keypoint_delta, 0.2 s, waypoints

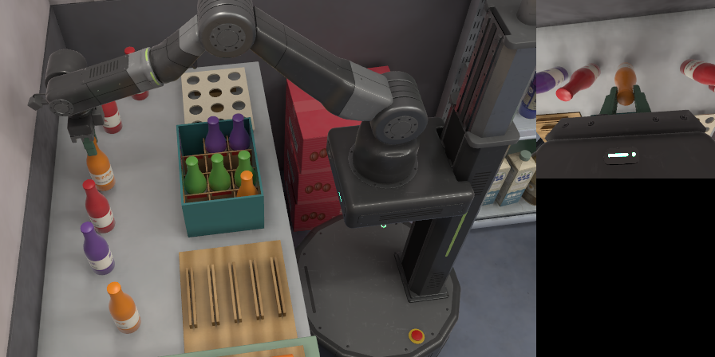R -412 1075 920, -1 100 0, -14 0 99, 27. Base. Camera 1238, 0 79 61, 100 0 0

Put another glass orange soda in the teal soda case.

R529410490498500527506500473 B499500500
